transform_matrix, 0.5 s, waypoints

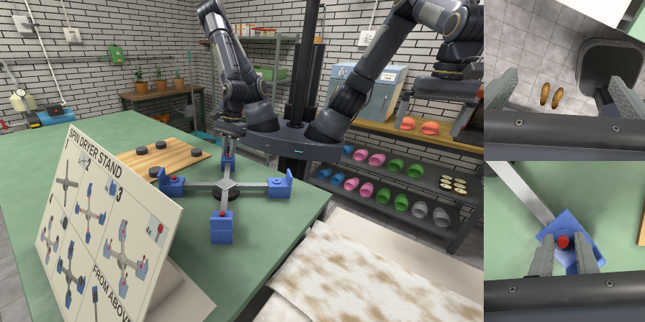R 385 -170 886, 17 -4 -98, -20 -98 1, 24. L 361 384 1067, 0 0 -100, 0 -100 0, 110. Base. Camera 1032 156 1250, -81 -34 -48, -39 92 2
right matrix: 0.965 -0.200 0.172 0.385 -0.196 -0.980 -0.042 -0.170 0.177 0.007 -0.984 0.886; gripper: 0.024
left matrix: 1.000 0.000 -0.002 0.361 0.000 -1.000 0.000 0.384 -0.002 0.000 -1.000 1.067; gripper: 0.110
base: 0.000 0.000 0.000

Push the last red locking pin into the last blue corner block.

right matrix: 0.954 -0.230 0.193 0.406 -0.224 -0.973 -0.052 -0.215 0.199 0.007 -0.980 0.913; gripper: 0.027
left matrix: 1.000 0.000 -0.001 0.361 0.000 -1.000 0.000 0.384 -0.001 0.000 -1.000 1.067
